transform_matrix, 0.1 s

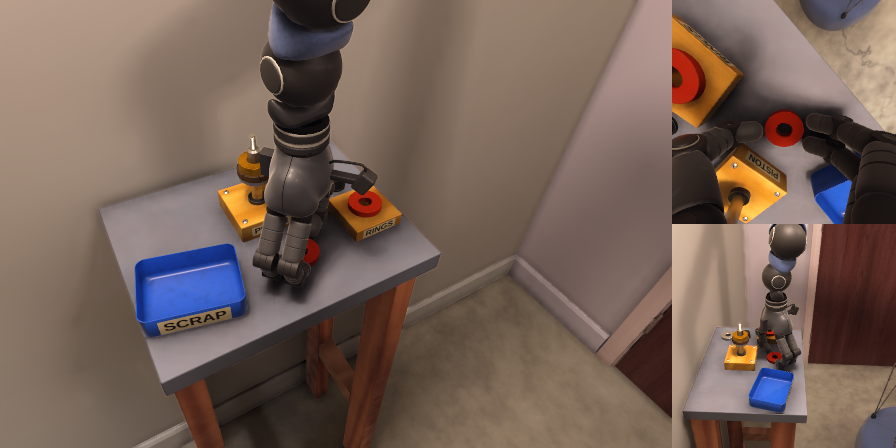R 735 -9 7, 0 0 -100, -43 91 0, 48, tips 0 -36 158, 15 35 161, -15 34 160. Camera 428 280 476, 47 -54 -70, -72 -69 5
matrix: -0.905 -0.425 -0.002 0.735 -0.425 0.905 -0.001 -0.009 0.002 0.000 -1.000 0.007; gripper: 0.048; thumb: 0.000 -0.036 0.158; index: 0.015 0.035 0.161; middle: -0.015 0.034 0.160

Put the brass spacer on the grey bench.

matrix: -0.912 -0.409 -0.003 0.737 -0.409 0.912 0.000 -0.009 0.003 0.001 -1.000 0.019; gripper: 0.049; index: 0.015 0.035 0.160; middle: -0.015 0.035 0.161
